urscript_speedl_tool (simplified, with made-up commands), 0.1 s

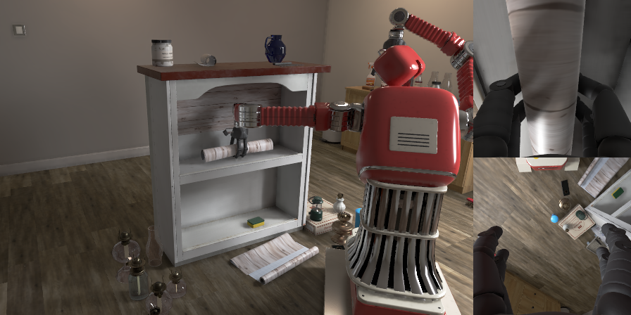R 694 165 1713, 0 100 0, -97 0 24, 126, tips 18 -74 147, 18 74 147, -18 74 147, -18 -74 147. L 16 601 1841, -3 100 -1, -45 0 89, 13, tips 18 14 147, 18 -15 147, -18 -13 146, -18 13 146. Camera 1082, 0 32 95, 100 -1 0

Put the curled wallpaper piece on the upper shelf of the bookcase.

right: speedl(in_tool([0.000, 0.000, 0.000, 0.00, 0.00, 0.00]), a=5)
right: rq_move(0)
right: set_thumb([0.000, 0.000, 0.000])
right: set_index([0.000, 0.000, 0.000])
right: set_middle([0.000, 0.000, 0.000])
right: set_ring([0.000, 0.000, 0.000])
left: speedl(in_tool([0.000, 0.000, 0.000, 0.00, 0.00, 0.00]), a=5)
left: rq_move(214)
left: set_thumb([0.000, 0.040, 0.000])
left: set_index([0.000, -0.040, 0.000])
left: set_middle([0.000, -0.051, 0.000])
left: set_ring([0.000, 0.040, 0.000])
